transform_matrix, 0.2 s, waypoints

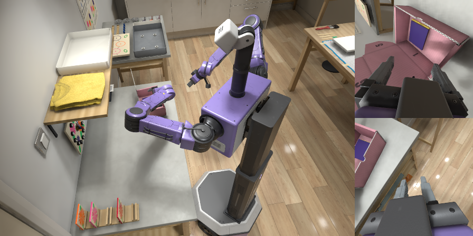R 480 -241 123, 57 -1 -82, -2 -100 0, 34. L 582 30 137, 73 -9 -67, -59 40 -70, 94. Base. Camera -260 745 1150, 45 -50 -74, -78 -62 -6
right matrix: 0.818 -0.025 0.575 0.480 -0.022 -1.000 -0.012 -0.241 0.575 -0.003 -0.818 0.123; gripper: 0.034
left matrix: -0.332 -0.594 0.733 0.582 -0.913 0.397 -0.092 0.030 -0.236 -0.700 -0.674 0.137; gripper: 0.094
base: 0.000 0.000 0.000

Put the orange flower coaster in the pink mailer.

right matrix: 0.818 -0.025 0.575 0.480 -0.022 -1.000 -0.012 -0.241 0.575 -0.002 -0.818 0.123
left matrix: -0.223 -0.708 0.670 0.530 -0.953 0.302 0.002 0.087 -0.204 -0.638 -0.742 0.162
base: 0.000 0.000 0.001
